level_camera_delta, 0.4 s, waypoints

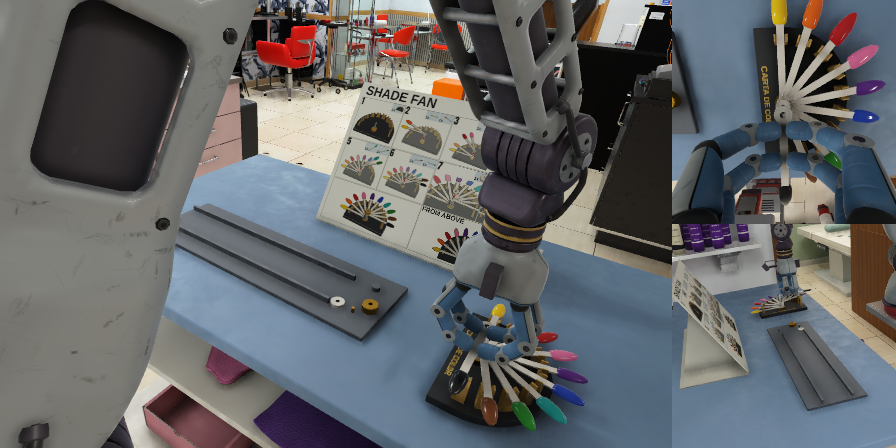R 197 371 399, 0 100 0, 84 0 -54, 4, tips 18 -10 130, 18 10 130, -18 10 130, -18 -10 130. Base. Camera 437, 3 48 88, 100 -6 0

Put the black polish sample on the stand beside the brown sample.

R500505500500499500496t500513491i500480486m500480486r500521485
